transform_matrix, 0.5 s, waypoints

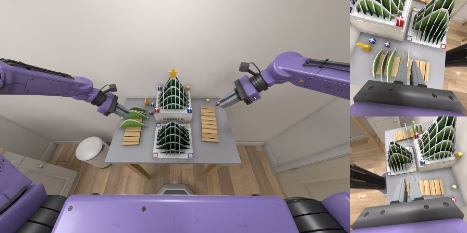R 458 -201 1131, 0 64 -77, 100 0 0, 13. L 478 250 1024, 2 -56 -83, -100 -4 0, 13. Base. Head 0 54. Camera 123 0 1502, 58 0 -81, 1 -100 0
right matrix: -0.004 1.000 0.000 0.458 0.765 0.003 0.644 -0.201 0.644 0.003 -0.765 1.131; gripper: 0.013
left matrix: 0.036 -0.999 0.023 0.478 -0.825 -0.043 -0.563 0.250 0.563 0.001 -0.826 1.024; gripper: 0.013
base: 0.000 0.000 0.000
head: 0.006 0.951

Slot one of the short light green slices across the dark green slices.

right matrix: -0.004 1.000 0.000 0.458 0.765 0.003 0.643 -0.201 0.643 0.003 -0.765 1.131
left matrix: 0.035 -0.999 0.022 0.478 -0.826 -0.042 -0.563 0.250 0.563 0.002 -0.826 0.981
head: 0.008 0.949
